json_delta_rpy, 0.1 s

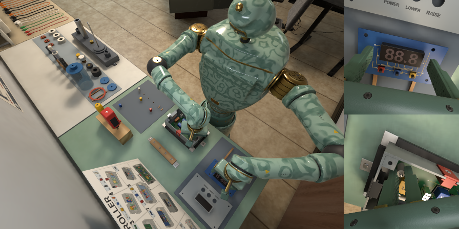R 465 65 910, 0 -1 -100, 61 -79 0, 11. L 514 284 905, 0 1 -100, 0 -100 -1, 86. Base. Camera 739 198 1616, -36 -35 -86, -70 72 0

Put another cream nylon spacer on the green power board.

{"right": {"position": {"x": -0.3, "y": 0.1, "z": -2.6}, "grip": 0.00}}
